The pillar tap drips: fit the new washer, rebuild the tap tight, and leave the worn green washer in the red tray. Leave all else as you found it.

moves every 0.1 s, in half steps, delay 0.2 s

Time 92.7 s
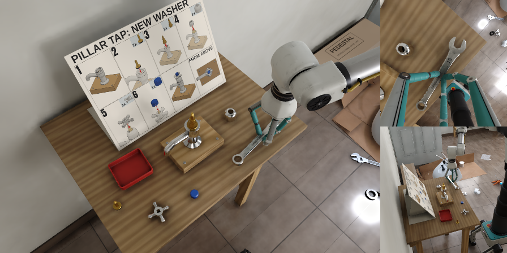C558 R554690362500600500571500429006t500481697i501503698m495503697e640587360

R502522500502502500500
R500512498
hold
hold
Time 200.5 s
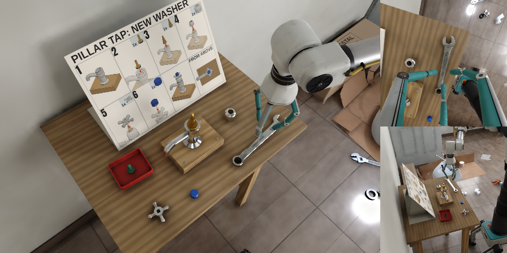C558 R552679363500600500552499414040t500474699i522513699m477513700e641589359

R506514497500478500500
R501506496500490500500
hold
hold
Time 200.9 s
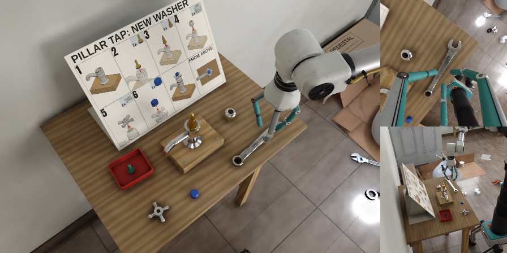C558 R554683363500600500568500427040t500474699i522513699m477513700e642589358

hold
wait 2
R500508500
R498520500e500500500
R498538502
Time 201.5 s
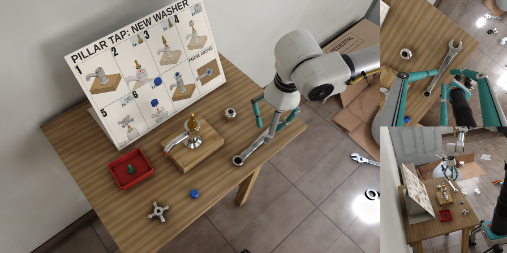C558 R554683363500600500569500428040t500474699i522513699m477513700e642590358

R498550502
R500552498
R500546498
R499536496
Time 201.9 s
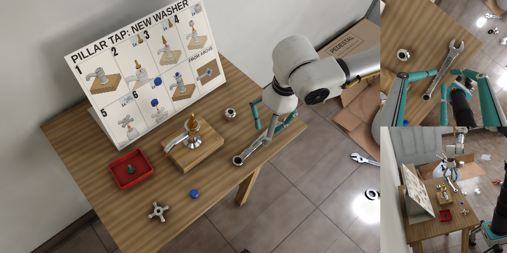C558 R553689364500600500569500428040t500474699i522513699m477513700e641592359

R500524498
R500514498
hold
hold
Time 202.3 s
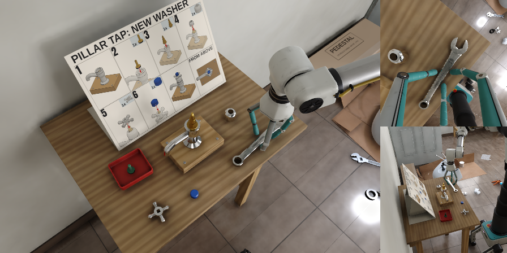C558 R553695364500600500569500428040t500474699i522513699m477513700e640594358

hold
Rt500505500i496498500m504497500
hold
Rt500504500i496498500
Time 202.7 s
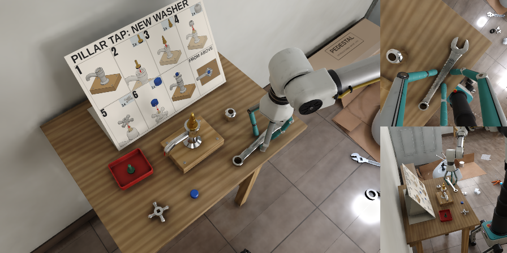C558 R553696364500600500569500428038t500475699i522513699m478513699e640594358

Rt500504500i496498500m504498500
Rt500504500i496497500m504498500
Rt500505500
Rt500499500i496497500m499500500
Rt500499500
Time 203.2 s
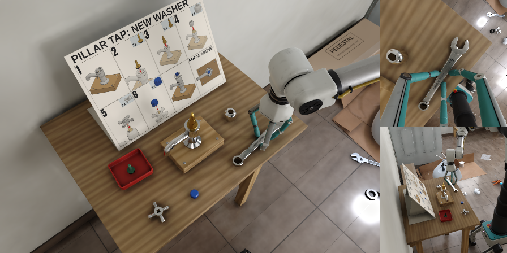C558 R553695364500600500569500428028t500481700i518511700m483511699e640594358

Ri496496500
R499500496i496496500
Ri496496500
Ri495496500
hold
Ri495496499
Ri494496499
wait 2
Ri495496500
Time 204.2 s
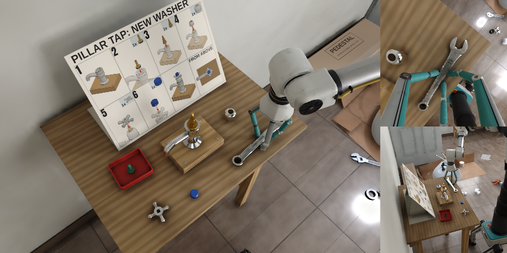C558 R554695364501600500569500428026t500478700i513509700m481511699e640594358

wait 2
Ri494495499
hold
Ri494495499
Rt500509497i490492495m509495497
Rt500525491i470481485m529483488
Rt500539482i456472470m544475475
R499500496t500543480i459470469m541474473
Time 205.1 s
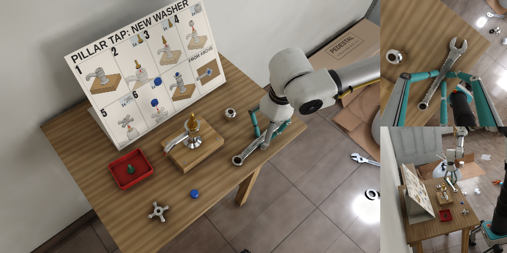C558 R553696364500600500569500428012t500480699i501507697m492507696e640594358

R501504496t500535484i460470470m537475475
Rt500536484i460470469m538474475
R501506496i459469469
hold
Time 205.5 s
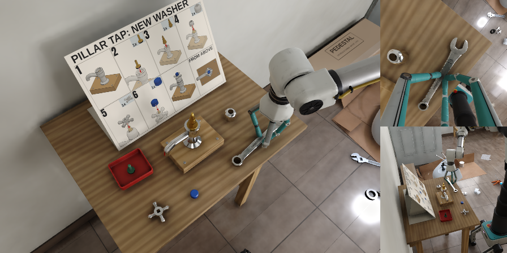C558 R553695364500600501569501428008t500486696i501508697m494508696e640594358

hold
R501500496
R501492496
R499478494500498500500
R494462491500496500500
R480448481500492500500
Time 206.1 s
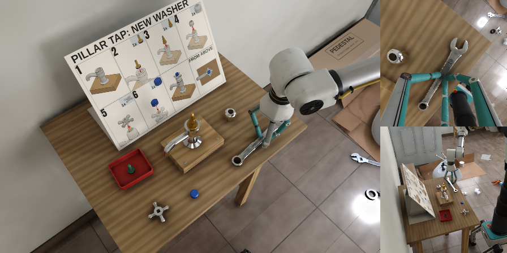C558 R553695364500600500569500428008t500486696i501508697m494508696e640594358

R468442467500488500500
R449442450500482500500
R434442439502476500500
R422444425502470502500
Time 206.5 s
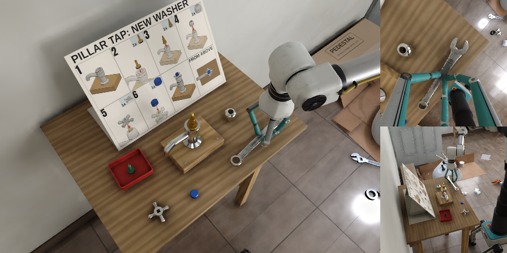C558 R549687360500600500573501432008t500485696i500507697m494508696e638592360

R412444418502464502500t500537483e420504528
R407448413502460502500e406504529
R403450412502458500500e393504529
R401452412502458500500e385504525
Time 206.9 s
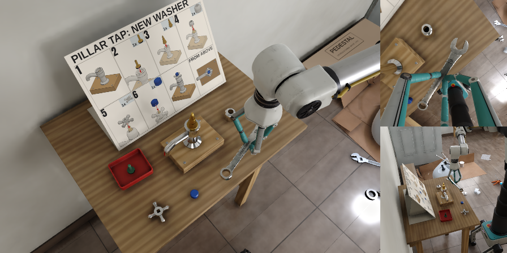C558 R536679348499600501584502447008t500485696i500507697m494508696e625593364

R399454414500458502500e383502519
R400456416500460502500e380500513
R401458422502464502500e379496507
R407462431502470502500
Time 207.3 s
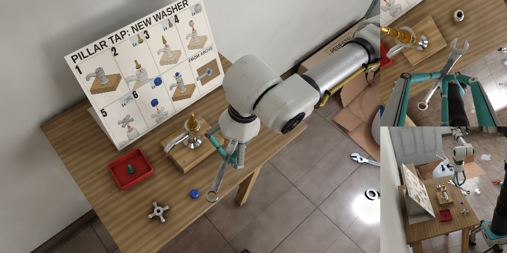C558 R520672335498600502595502467008t500485696i500507697m494508696e605594368

R413466444502474502500
R427472466500480502500
R443478488500484502500
R462486505
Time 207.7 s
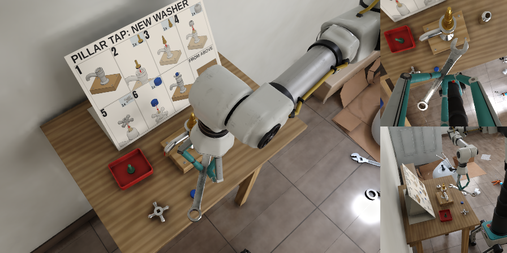C558 R506666326497600503598503482008t500485696i500507697m494508696e588593368

R480492512
R492494510
hold
hold
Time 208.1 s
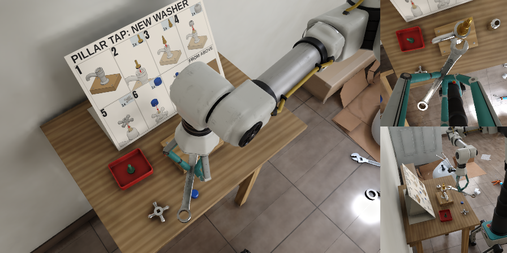C558 R501665327497600502599503487008t500485696i500507697m494508696e584592368

R500496500502500500500
hold
hold
hold
hold
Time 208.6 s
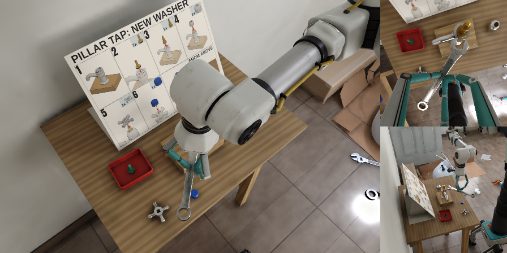C558 R501665328497600503599503487008t500485696i500507697m494508696e584592368

R498498500
R497500507
R496500511498500502500
R496500513
R496500511
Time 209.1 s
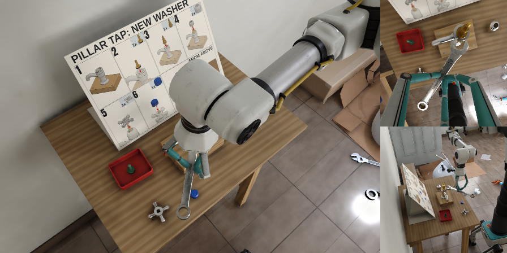C558 R501665329497600503599504487008t500485696i500507697m494508696e585592368

R497498509
R497498507
R497496507
R499496506
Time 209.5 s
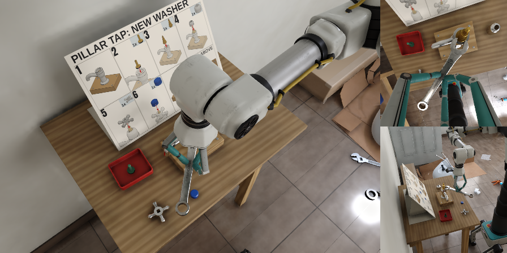C558 R500666331496600502599504487008t500485696i500507697m494508696e586592368

R499496506
R499498506
R497498507
R497498509
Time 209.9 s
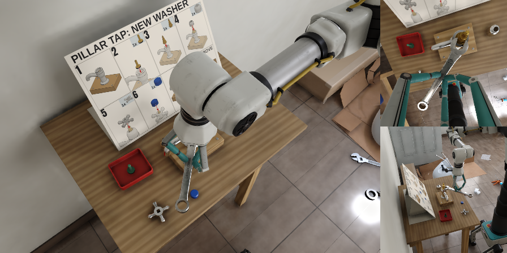C558 R500665332496600502599504487008t500485696i500507697m494508696e586592368

R498496511
R498496513
R498496513
R498498513
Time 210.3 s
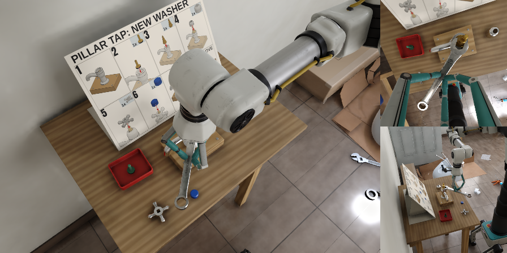C558 R500666335496600502599504487008t500485696i500507697m494508696e587591368

hold
hold
hold
hold
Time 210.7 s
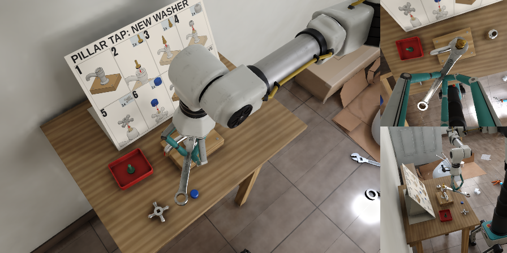C558 R499666336496600502599504487008t500485696i500507697m494508696e587591368

R497496496500502500500
R493496497500506500500
R489496498500510500500
R487496498500514500500
R484498499500518500500
R480498500500522500500
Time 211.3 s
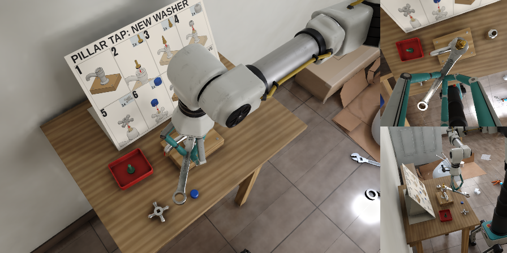C558 R499666337496600502598504483008t500485696i500507697m494508696e586591368

R474498501500526500500
R470496503500530500500
R467496506502532500500
R463496509502536502500
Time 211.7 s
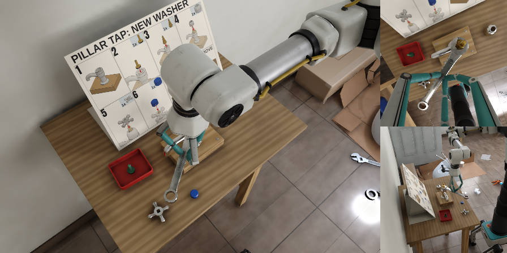C558 R496666337497600502596504471009t500486696i500508697m494508696e583592368

R459496511502538502500
R460496515500540502500
R462496517500536502500m538473474
R466496516500530502500
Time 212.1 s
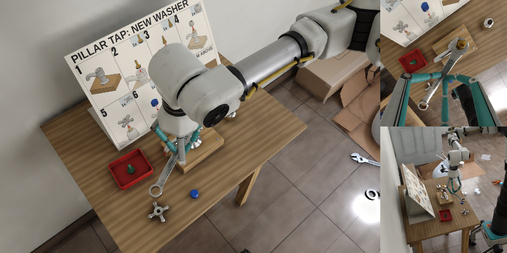C558 R491666339498600503588504453009t500487696i500509697m494509696e578593366

R472496513502524502500
R477496510502516502500
hold
Rt500534484
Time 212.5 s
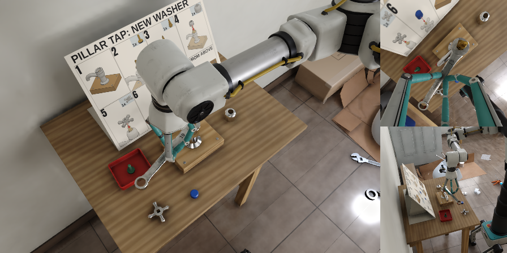C558 R487666341499600503580503439010t500488696i500510697m494510696e575594365

hold
R489494504501502504500
hold
hold
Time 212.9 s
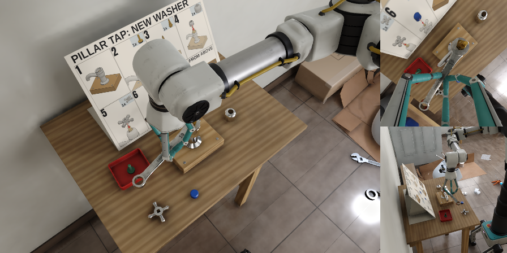C558 R487666341499600503578503438010t500489696i500511697m494511696e574594365

R490496502503500504500
R492496501503498504500
R496496499503496504500
R499494496500494502500
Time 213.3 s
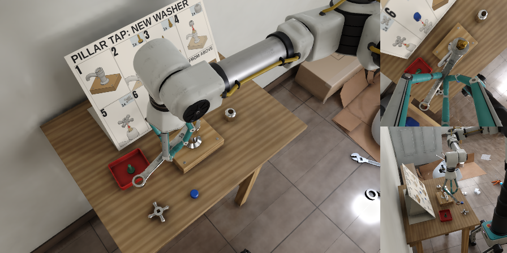C558 R487666341499600503578503438010t500489696i500510697m494511696e575594365

R503494493500492502500
R505496493500492502500
R506496491500492502500
R506496491
